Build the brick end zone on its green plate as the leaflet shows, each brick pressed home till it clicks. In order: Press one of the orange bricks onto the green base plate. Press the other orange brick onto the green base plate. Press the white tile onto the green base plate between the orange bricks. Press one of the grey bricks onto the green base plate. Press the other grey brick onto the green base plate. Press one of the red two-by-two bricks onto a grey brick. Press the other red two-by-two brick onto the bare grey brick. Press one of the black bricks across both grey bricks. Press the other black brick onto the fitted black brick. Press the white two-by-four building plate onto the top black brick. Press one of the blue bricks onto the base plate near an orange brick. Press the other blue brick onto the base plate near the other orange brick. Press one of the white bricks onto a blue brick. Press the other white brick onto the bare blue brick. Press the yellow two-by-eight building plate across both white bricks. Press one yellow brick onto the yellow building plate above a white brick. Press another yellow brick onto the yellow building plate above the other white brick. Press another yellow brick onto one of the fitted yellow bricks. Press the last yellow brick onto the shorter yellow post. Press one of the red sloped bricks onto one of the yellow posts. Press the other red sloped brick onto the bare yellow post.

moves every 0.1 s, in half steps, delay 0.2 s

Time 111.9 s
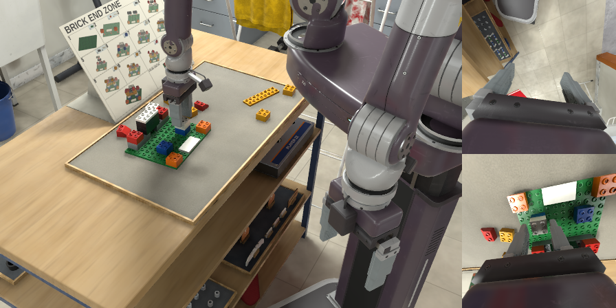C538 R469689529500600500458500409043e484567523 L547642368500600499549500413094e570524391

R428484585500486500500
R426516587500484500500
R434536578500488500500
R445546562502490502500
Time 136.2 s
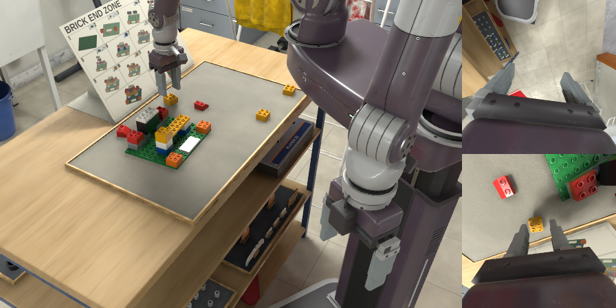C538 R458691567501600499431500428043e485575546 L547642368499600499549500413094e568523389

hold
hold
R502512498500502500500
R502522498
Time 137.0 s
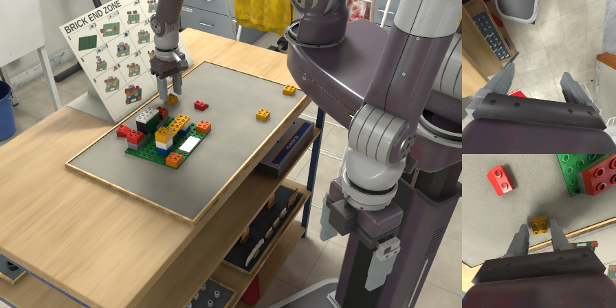C538 R458697569500600499430500429043e485581548 L547642368500600499549500413094e568523389

R500504500
R502502500500500500497
hold
R502500500500502500497
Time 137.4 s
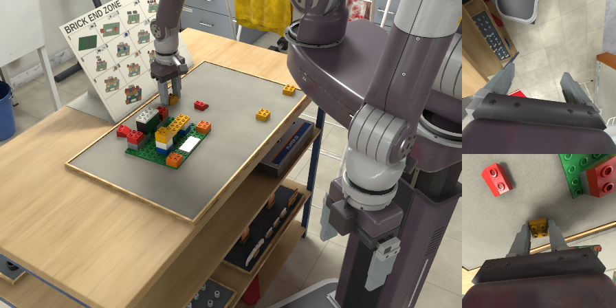C538 R457699569501600500430500429037e484583548 L547642368500600499549500413094e568523389

hold
R500502498500500500497
R500502498
hold
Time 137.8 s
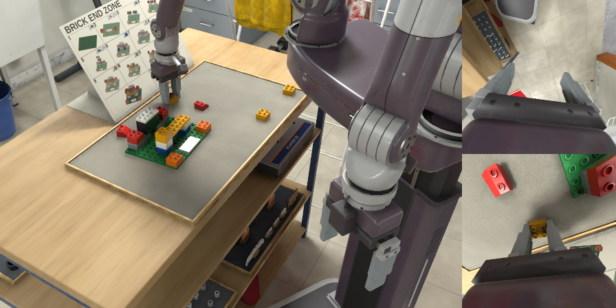C538 R458699569501600500429500429031e485583548 L547642368500600499549500413094e568523389

R502496498500500500490
R505476492500498500490
R507454480500496502490
R515446453500490500500
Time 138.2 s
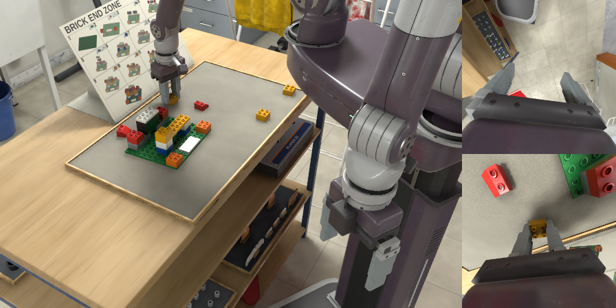C538 R458699569501600500430500429030e484583548 L547642368500600499549500413094e568523389

R523446423500484498500
R529454408500478498500
R531462402498474500500
R533472400498472500500
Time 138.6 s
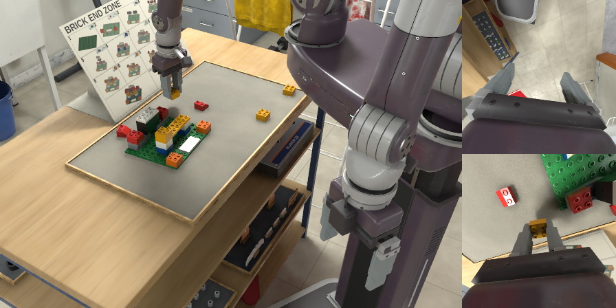C538 R461688559500600501435501424030e483568543 L547642368500600499549500413094e568523389

R533482402498474498500
R528496416498480498500
R520508437500486500500
R513516463500492500500
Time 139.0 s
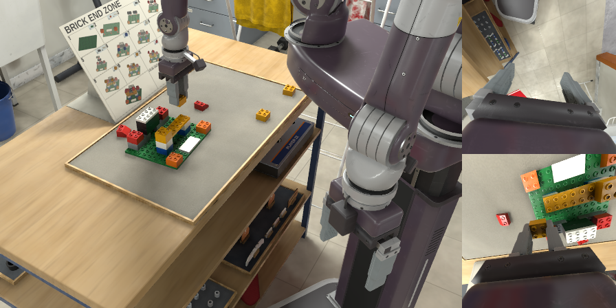C538 R468682538500600501451500413030e481557531 L547643368500600499549500413094e568523389

R507518484
R504514494
hold
R502502500500500500500
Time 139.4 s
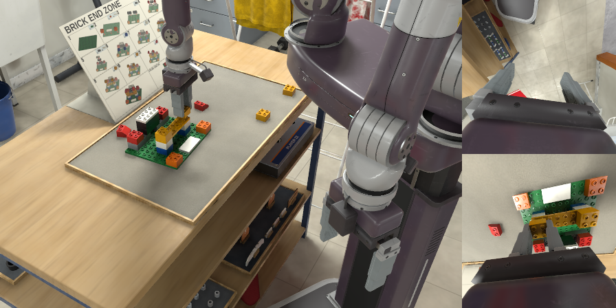C538 R470684528500600500457500410030e478559525 L547643368500600499549500413094e568523389

hold
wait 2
R500504500
R498506500
R496508502
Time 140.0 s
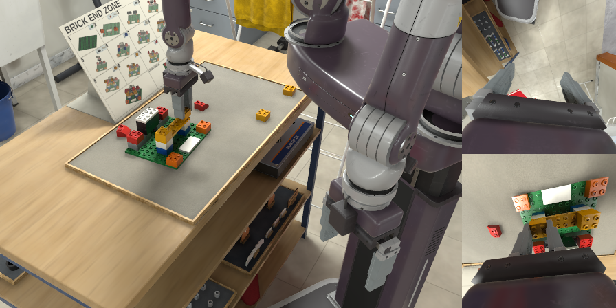C538 R471685528500600500457500410030e478559525 L547643368500600499549500413094e568523389

R496510504
R498512502
R500514500
R500518500
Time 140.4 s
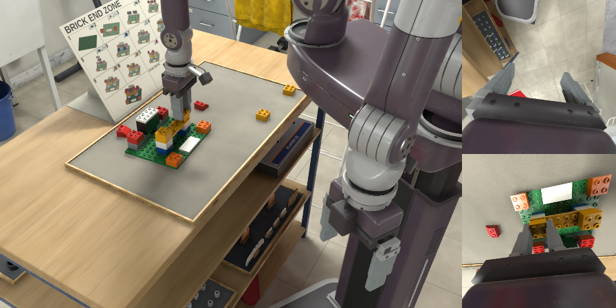C538 R470686528500600500457500410030e477561525 L547643368499600499549500413094e568523389

R500520500
hold
hold
R500510500
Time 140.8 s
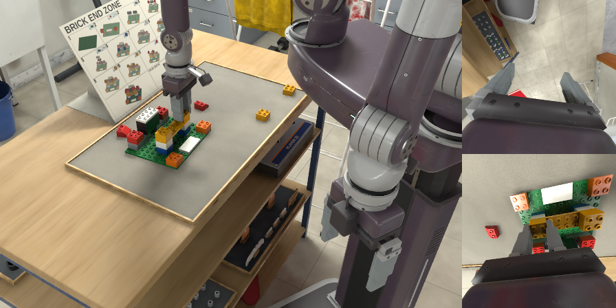C538 R470687528500600500457500410030e477562526 L547643367499600500549500413094e568523389

R502504500
hold
R502502500
hold
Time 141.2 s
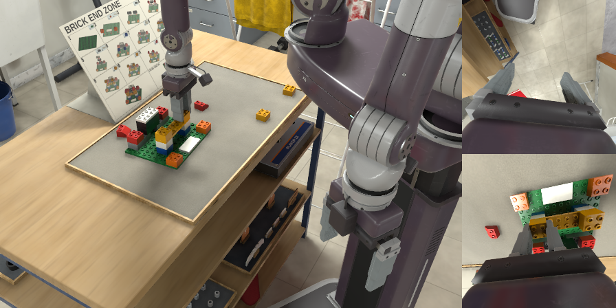C538 R470687528500600500457500410030e477562525 L547643368500600499549500413094e568523389

hold
R500502500500500500516
hold
hold
hold
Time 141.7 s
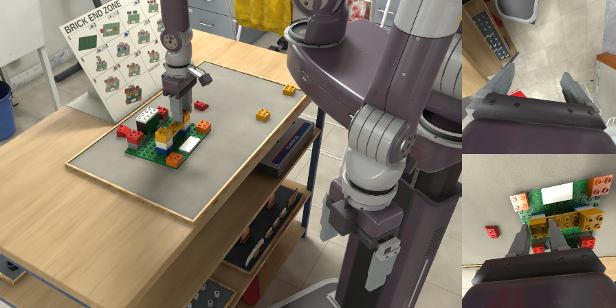C538 R470687528501600500457500410046e477562525 L547642368500600499549500413094e568523389

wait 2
R504476500
R514452503500500500497
R549458515500502500500
R586478530
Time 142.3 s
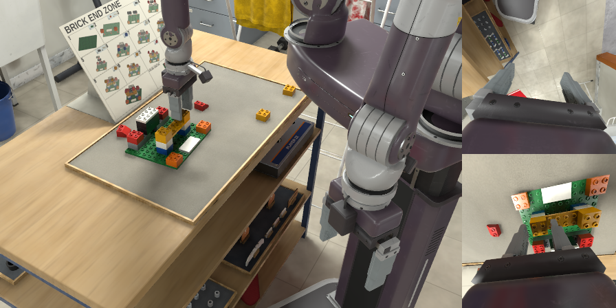C538 R470683529500600500457500410046e478560525 L547642368500600499549500413094e568523389

R604498535500502500500
R606510536500504500500
R606518536500506498500
R606524534
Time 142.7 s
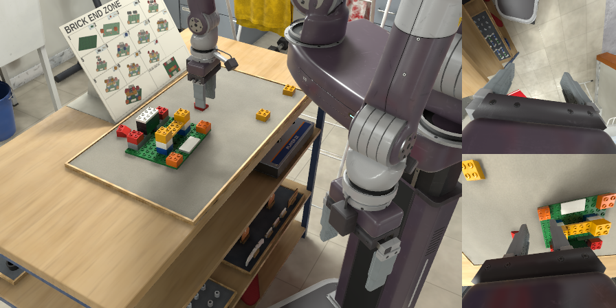C538 R488679535499600500456499410043e486553534 L547642368500600500549500413094e568523389

R606528534502504498500
R604532533502506498500
R592536531
R578536526
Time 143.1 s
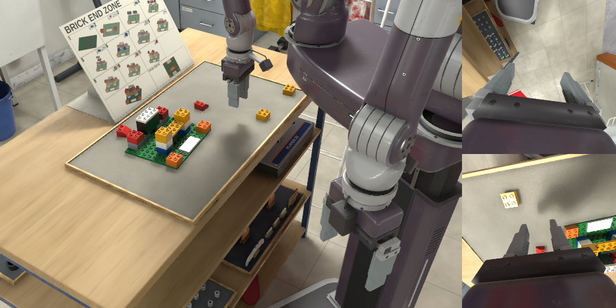C538 R511684543500600499452499412043e499559553 L547642368499600500549500413094e568523389

R559536516502502498500
R537532511
R518520505
hold
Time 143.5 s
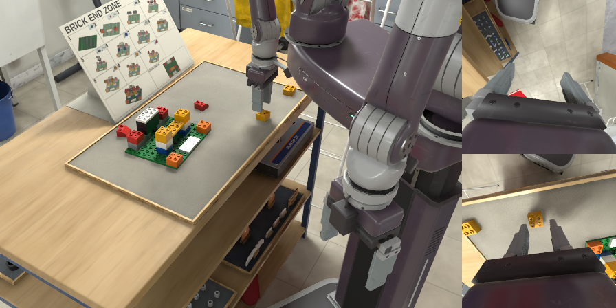C538 R526692548500600500451499413043e516569567 L547642368499600500549500413094e568523389

hold
R500502498500500500500
hold
hold
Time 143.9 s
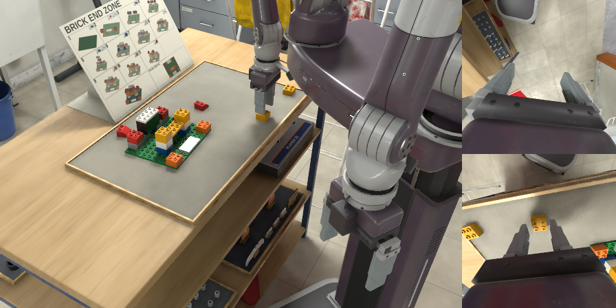C538 R527693549500600500451500413043e518571569 L547642368499600499549500413094e568523389

R500512500500502500500
R500522500500506500500
R500526500
R500524500500502500497
R502518498500500500500
